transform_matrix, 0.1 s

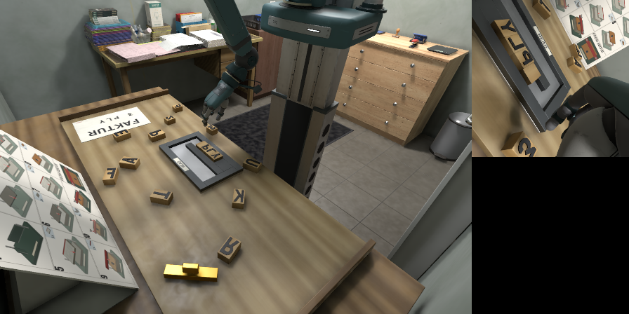R 343 -113 66, 0 -26 -96, 100 -5 1, 27, tips 15 18 124, 15 76 126, 6 44 74. Camera 894 470 534, -60 -51 -62, -67 74 4
matrix: 0.050 0.999 -0.003 0.343 0.964 -0.049 -0.263 -0.113 -0.263 0.010 -0.965 0.066; gripper: 0.027; thumb: 0.015 0.018 0.124; index: 0.015 0.076 0.126; middle: 0.006 0.044 0.074

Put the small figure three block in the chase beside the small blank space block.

matrix: 0.046 0.999 -0.013 0.342 0.964 -0.047 -0.263 -0.115 -0.263 -0.001 -0.965 0.066
